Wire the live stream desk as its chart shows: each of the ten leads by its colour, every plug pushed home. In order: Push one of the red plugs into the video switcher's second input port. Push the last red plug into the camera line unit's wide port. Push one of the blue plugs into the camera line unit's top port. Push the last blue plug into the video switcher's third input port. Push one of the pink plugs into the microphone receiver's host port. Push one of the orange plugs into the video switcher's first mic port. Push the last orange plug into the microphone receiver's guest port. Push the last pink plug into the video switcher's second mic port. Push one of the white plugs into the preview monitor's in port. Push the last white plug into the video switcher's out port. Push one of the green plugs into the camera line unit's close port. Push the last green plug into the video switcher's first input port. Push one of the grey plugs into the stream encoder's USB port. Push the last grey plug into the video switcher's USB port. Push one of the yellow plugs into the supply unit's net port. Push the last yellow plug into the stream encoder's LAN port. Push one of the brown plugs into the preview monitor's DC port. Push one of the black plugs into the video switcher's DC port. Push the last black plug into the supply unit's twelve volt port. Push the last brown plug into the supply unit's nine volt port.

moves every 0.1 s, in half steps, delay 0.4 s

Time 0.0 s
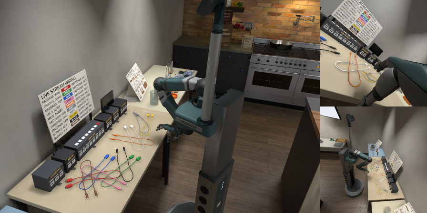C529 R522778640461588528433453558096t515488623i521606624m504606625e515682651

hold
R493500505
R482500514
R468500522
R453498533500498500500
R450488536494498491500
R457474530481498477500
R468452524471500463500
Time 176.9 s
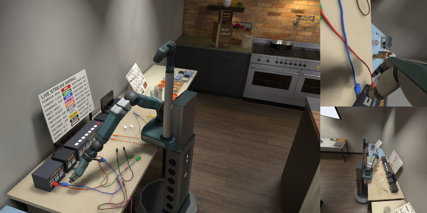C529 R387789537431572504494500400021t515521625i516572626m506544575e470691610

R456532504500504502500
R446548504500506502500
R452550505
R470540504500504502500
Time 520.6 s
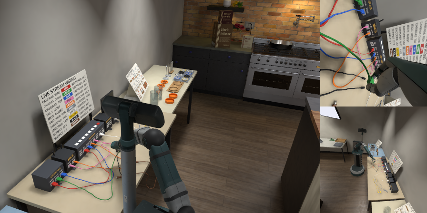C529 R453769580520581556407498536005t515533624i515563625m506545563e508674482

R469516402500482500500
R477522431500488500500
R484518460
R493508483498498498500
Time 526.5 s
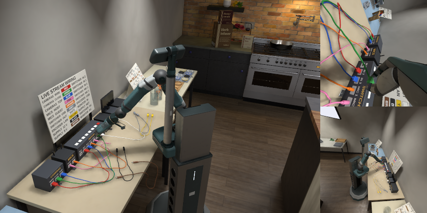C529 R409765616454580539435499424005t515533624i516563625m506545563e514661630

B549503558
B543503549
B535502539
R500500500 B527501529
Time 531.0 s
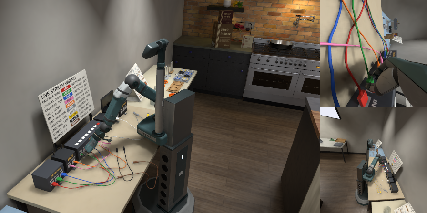C529 R389792599442578522471505405005t517533624i516563625m506545563e468675642

R485498507508498499500
R483498509
R481500510500502500500
R480500512
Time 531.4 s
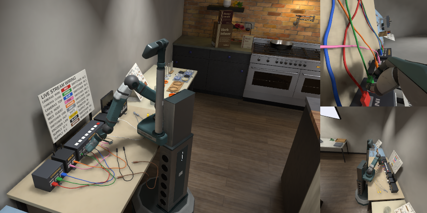C529 R389793599439577518466495406005t516534624i516563625m506545563e467676642

hold
R487500508
hold
hold
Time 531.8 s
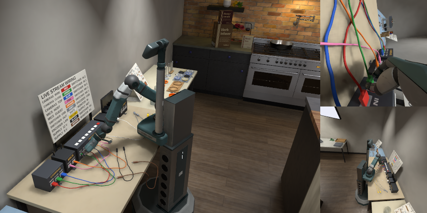C529 R388792599440577520467498406005t517534624i516564625m506545563e467676642

R494500503t500513496i501485496
R502498498498498500500t499500500i500499500
Rt500498500i500502500
R498500500t501496500i501504500
R498500502500500500500t500493500i500505500m500499503
R502498500t498492500i499505500m500500506
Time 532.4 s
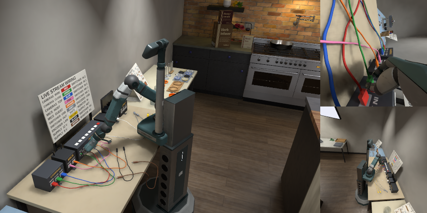C529 R387792600440577520467498406005t517534624i516564626m506545563e467676642

R507486497500498500500i499501500m500500506
R516472497t498494500m500500506
R522454496500498500500t499497500m500500505
R526442499502498498500t499500500m500500502
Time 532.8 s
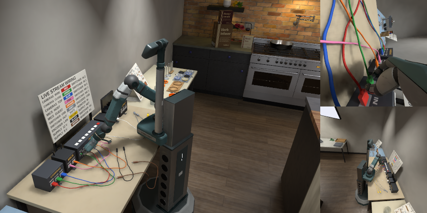C529 R387792600440577520467498406011t517530624i517568626m506544563e467676642

R537450524506500491500m500500502
R546462552513504481500m500500502
R552478582520508468500t500501500
R558490603525512459500
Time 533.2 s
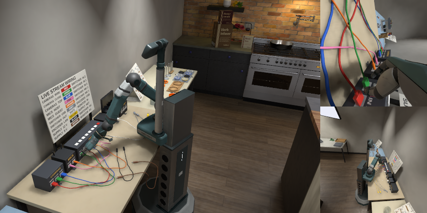C529 R390787598439577519468498405018t515524624i516569626m507544571e471672644

R560496613526514456500
R560498617524516455500
R559498619524518453500
R557498622520520454500
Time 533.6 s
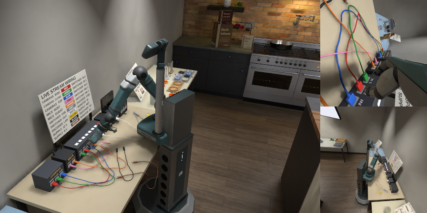C529 R400778609451583527467511406017t515524624i516569626m507544573e481662651

R556498624517522458500
R556498626512526465500
R554498628509530472500
R552498629506532477500
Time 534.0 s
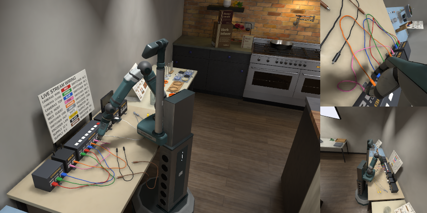C529 R415778633483587545465538414017t515525624i516569626m507544574e488657660

R552496629503536481500
R555496630501538486500
R559496629500542490500
R560494625499544494500
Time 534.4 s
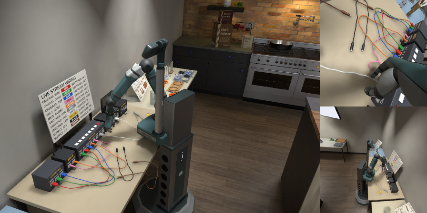C529 R429777659514584553462554425017t515525624i516569626m507544574e491655667

R564494622500546500500
R567494622500548502500
R571494619501550504500
R573494619503550506500
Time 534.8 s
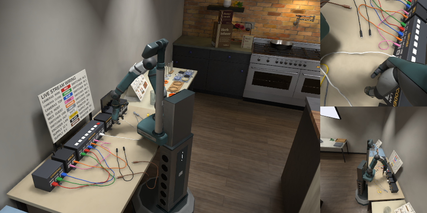C529 R442776686537580547448559438017t515525624i516569626m507544574e496653676

R577494618505550507500
R579494619505548505500
R576494622505546503500
R569496619505542503500
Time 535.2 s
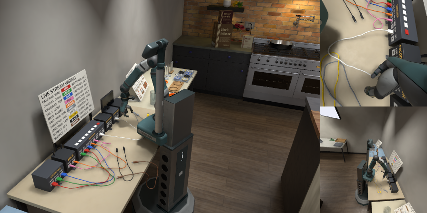C529 R456775711550581531430559461017t515525624i516569626m507544574e503652682

R557496599505534503500
R542498572504522501500
R524498540502510502500
R511500516
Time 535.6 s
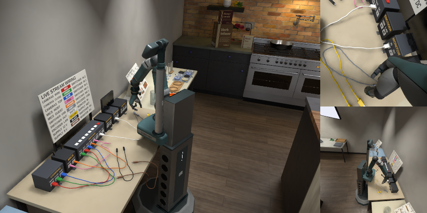C529 R473774735556582514419557490017t515525624i516569626m507544574e508652687

hold
hold
hold
hold
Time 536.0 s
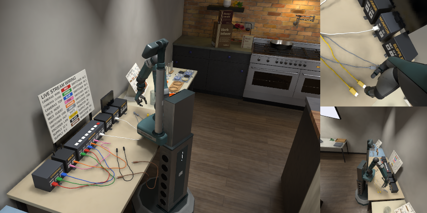C529 R481773749556582505418556506017t515525624i516569626m507544574e508653693

B500500504
B500500517
B500500535
B500500550
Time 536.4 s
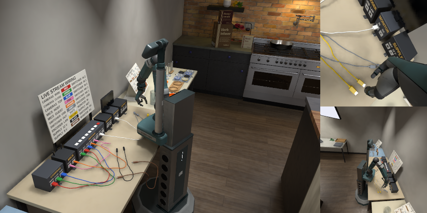C529 R482773750556582506417556506017t515525624i516569626m507544574e508653693

R498500498 B500500560
B500500565
B500500563
B500500555
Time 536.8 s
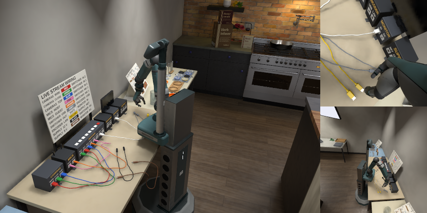C529 R476773746556582510417556500017t515525624i516569626m507544574e507653692

B500500542
B500500526
R500500502 B499500510
R502500502 B494500506
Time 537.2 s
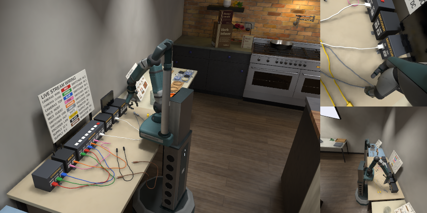C529 R461773734553582520419556485017t515525624i516569626m507544574e502653687

B487500514
B480500525
R502498498 B473499535
B466499544
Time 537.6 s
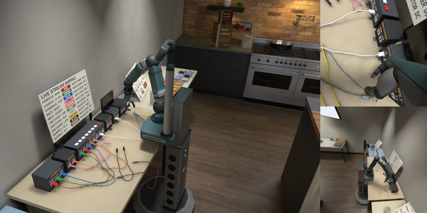C529 R457773730552582523420556479017t515525624i516569626m507544574e500653684

B460498551
B454498558
B448497564
R500500500 B444496570
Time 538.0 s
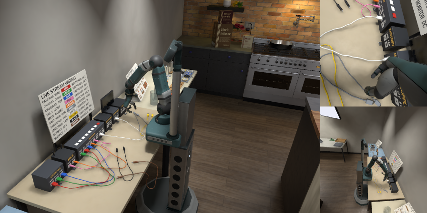C529 R461774720550582527422556473017t515525624i516569626m507544574e506653679

R502498498 B441496574
B438496576
B435495579
B434495582
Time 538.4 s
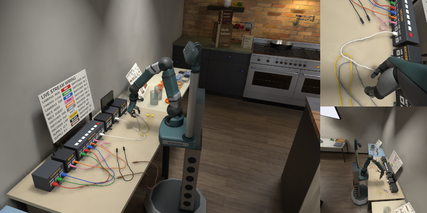C529 R471773700544582536428556459017t515525624i516569626m507544574e523653669

B434495581
B435495580
B435495579
B437495576
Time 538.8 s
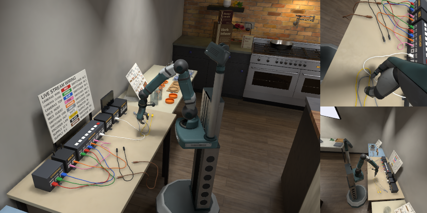C529 R491773678534582545439556444017t515525624i516569626m507544574e547653660

B441495572
B445496567
B449496561
B454497555
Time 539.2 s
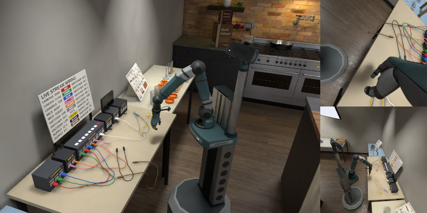C529 R516773660522582552455556431017t515525624i516569626m507544574e575653656

B461497547
R496502501 B467498539
B473498531
B480499522
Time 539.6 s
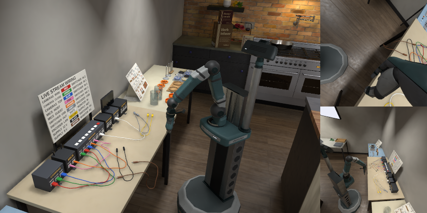C529 R540773651511582555470556423017t515525624i516569626m507544574e599653659

B488499514
R498500500
hold
hold
